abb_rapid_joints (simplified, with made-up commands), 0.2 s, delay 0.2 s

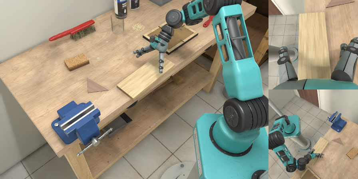R joints 72 48 96 -60 45 11, 342 -334 959, 47 53 -71, 75 -67 -1, 106, tips 0 -72 118, 19 86 109, 0 72 119, -19 86 109. Camera 378 441 1721, 3 -63 -78, -100 -4 0
MoveAbsJ [72.3,47.8,95.9,-59.9,45.3,11.0], v10, fine, tool0;
g_MoveTo 105.9;
Set_thumb [0.0,-71.6,117.9];
Set_index [19.3,85.8,108.9];
Set_middle [0.0,71.7,119.0];
Set_ring [-19.3,85.8,108.9];

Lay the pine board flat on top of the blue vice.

MoveAbsJ [72.2,48.5,96.4,-58.8,44.6,9.5], v30, fine, tool0;
Set_thumb [0.0,-72.7,117.9];
Set_index [19.3,88.1,107.3];
Set_middle [0.0,72.2,118.7];
Set_ring [-19.3,88.1,107.3];
